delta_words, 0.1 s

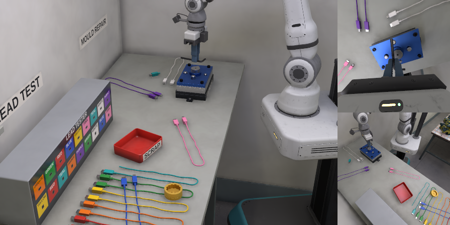R 98 741 1760, 0 100 -1, 48 1 88, 6. Camera 881, 0 49 87, 100 1 0

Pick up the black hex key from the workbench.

R right 42 up 3 away 30 tipaway 0 close 6
